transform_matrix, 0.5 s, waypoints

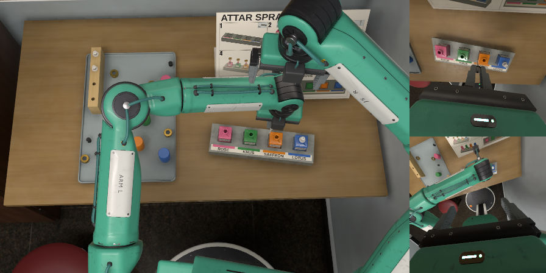R 490 -48 561, 0 1 -100, 0 -100 -1, 110. L 551 -79 159, -1 1 -100, -1 -100 -1, 11. Base. Camera 101 60 1344, 32 3 -95, 11 -99 0
right matrix: 1.000 -0.001 0.003 0.490 -0.001 -1.000 0.007 -0.048 0.003 -0.007 -1.000 0.561; gripper: 0.110
left matrix: 1.000 -0.011 -0.009 0.551 -0.010 -1.000 0.008 -0.079 -0.009 -0.008 -1.000 0.159; gripper: 0.011
base: 0.000 0.000 0.000

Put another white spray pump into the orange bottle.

right matrix: 1.000 -0.001 0.003 0.490 -0.001 -1.000 0.007 -0.047 0.003 -0.007 -1.000 0.561
left matrix: 1.000 -0.011 -0.007 0.547 -0.011 -1.000 0.002 -0.104 -0.007 -0.002 -1.000 0.151; gripper: 0.007
